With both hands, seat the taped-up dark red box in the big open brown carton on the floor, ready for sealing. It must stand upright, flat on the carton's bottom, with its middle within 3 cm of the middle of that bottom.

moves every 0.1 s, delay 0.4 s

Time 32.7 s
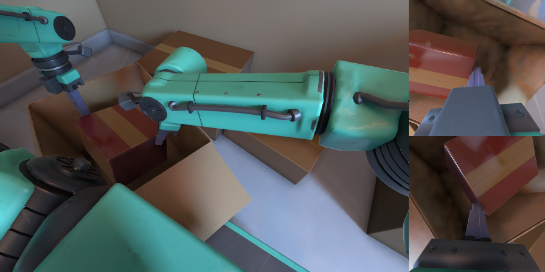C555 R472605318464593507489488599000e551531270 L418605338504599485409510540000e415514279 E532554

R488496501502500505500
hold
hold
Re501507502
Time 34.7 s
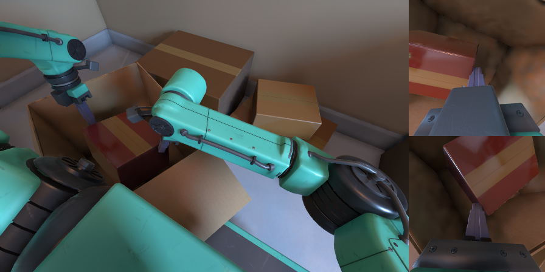C555 R472614318464593506489489599000e553567271 L418614338504599486409509540000e416515283 E532554

R487521501 L506526498502500495500
R488521501 L506526497502500495500
R488519500501499505500 L507525497501499495500
R489516500 L508525497
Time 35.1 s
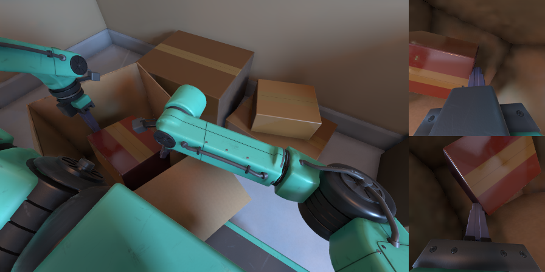C555 R471624318463593507490489599000e553571269 L417624338508599490409511540000e414519285 E532554

R490513499 L508524497
R489509499 L508523497
R490505500e497501499 L508520497
R489501500e499497500 L508516498
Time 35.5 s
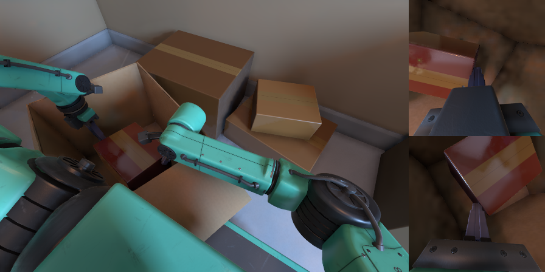C555 R470634319462592507490488599000e551576268 L417634338511599493410513541000e412525288 E532554

R490498500e499498501 L508512498
R490496500 L508508498
L508504497
hold
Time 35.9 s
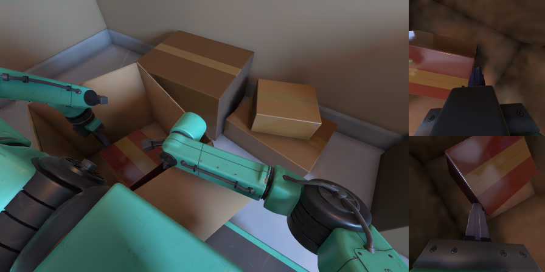C555 R470642319461592507490488599000e550578267 L416646338512599494410514541000e412531292 E532554

hold
hold
Re499495502
Re500490504
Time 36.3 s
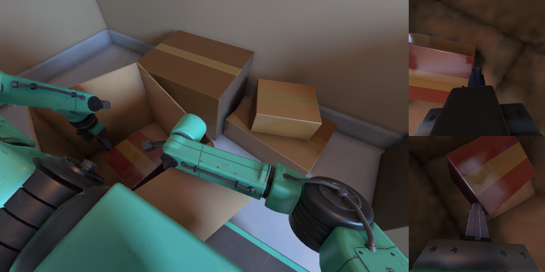C555 R470642319461592507490488599000e550577267 L416650338512599494410514541000e411534293 E532554

R490495500e499488504
R489495500502499504500e498493503 L505498499
R488495501e497498500 L502498499
R489495502e496498500 L501497499
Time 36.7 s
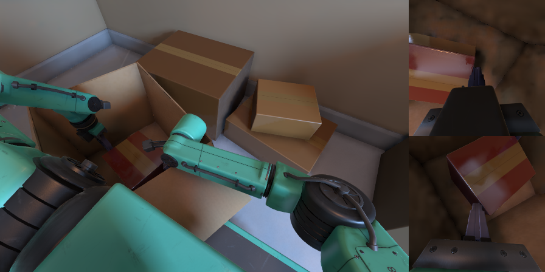C555 R470642319461592507490488599000e550576268 L416650338512599494410514541000e411534293 E532554

R490495502e495497501 L501497500
R491496501501500504500e497498501 L501498500
L501497500
L502497500
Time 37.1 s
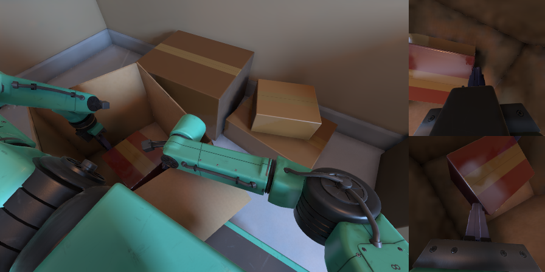C555 R469642319460591508490487599000e550573269 L415651339513599494410514541000e411535293 E532554

L503497499
L502497499
L502497499
R495496500501499502500 L502498499
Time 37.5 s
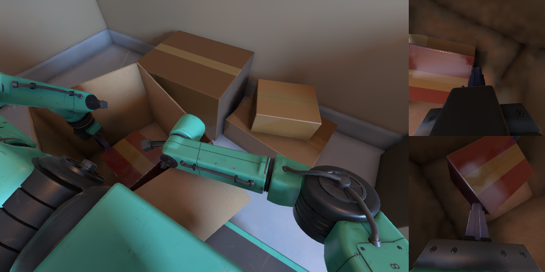C555 R468642320458591508490487599000e550572269 L414651339513599494410515541000e411536293 E532554

L502497499
R496496499 L501497500
R496497498 L500497500
R497497499500500501500
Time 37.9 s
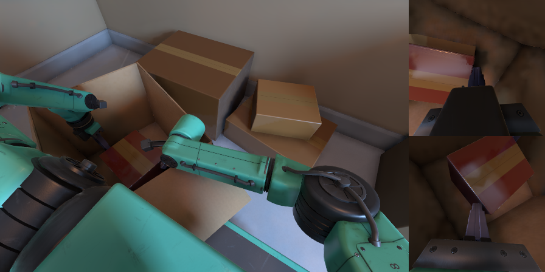C555 R468642320458590508490487599000e550572269 L413651339513599493410515541000e411536293 E532554

R498497499
R499497499 L500497500
R502500498500500499500
R502501498 L498499500
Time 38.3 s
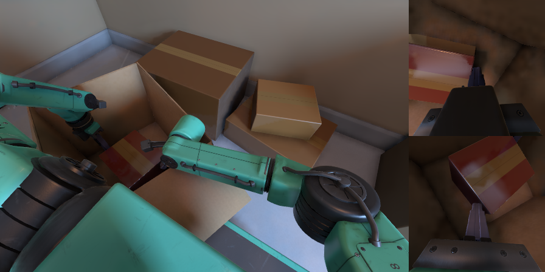C555 R467643319458590508490487599000e550572269 L413651339514599493410515540000e411536293 E532554

R502500498499500499500
hold
hold
hold
